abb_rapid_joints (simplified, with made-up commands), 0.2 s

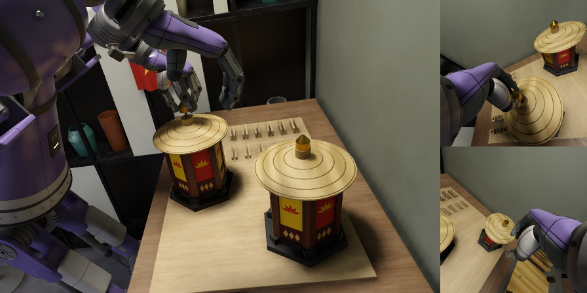R joints 137 66 -86 120 -94 81 -135, 463 -219 375, 0 0 -100, 98 18 0, 34, tips 15 22 124, 21 72 125, 4 71 125, -12 72 122. L joints 139 20 -100 132 78 -94 124, 379 9 270, 0 0 -100, -97 -24 0, 19, tips 15 -29 124, 24 -63 126, 7 -62 125, -10 -43 57. Torso joints 459. Base. Camera 510 -646 564, -8 84 -54, 99 0 -15
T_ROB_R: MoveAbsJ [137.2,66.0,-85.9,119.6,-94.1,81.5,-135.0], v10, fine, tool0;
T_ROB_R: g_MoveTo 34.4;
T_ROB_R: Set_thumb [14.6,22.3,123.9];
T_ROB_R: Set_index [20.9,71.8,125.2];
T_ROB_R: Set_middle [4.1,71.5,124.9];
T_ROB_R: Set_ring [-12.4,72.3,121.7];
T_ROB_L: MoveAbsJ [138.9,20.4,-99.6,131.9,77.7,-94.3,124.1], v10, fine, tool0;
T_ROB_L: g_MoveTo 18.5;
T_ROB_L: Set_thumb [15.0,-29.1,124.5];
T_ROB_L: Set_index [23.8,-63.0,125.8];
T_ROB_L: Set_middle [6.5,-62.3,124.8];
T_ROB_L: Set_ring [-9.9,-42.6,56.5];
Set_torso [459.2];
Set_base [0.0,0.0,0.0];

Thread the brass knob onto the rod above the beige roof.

T_ROB_R: g_MoveTo 34.6;
T_ROB_R: Set_thumb [14.6,22.0,123.9];
T_ROB_R: Set_middle [4.1,71.8,124.7];
T_ROB_R: Set_ring [-12.4,72.0,121.7];
T_ROB_L: MoveAbsJ [138.6,20.5,-100.0,132.1,77.2,-94.2,124.3], v20, fine, tool0;
T_ROB_L: g_MoveTo 3.5;
T_ROB_L: Set_thumb [16.0,-34.3,123.4];
T_ROB_L: Set_index [23.6,-58.8,124.7];
T_ROB_L: Set_middle [6.5,-61.3,125.0];
T_ROB_L: Set_ring [-9.9,-41.6,59.0];
Set_base [-0.1,-0.1,0.0];
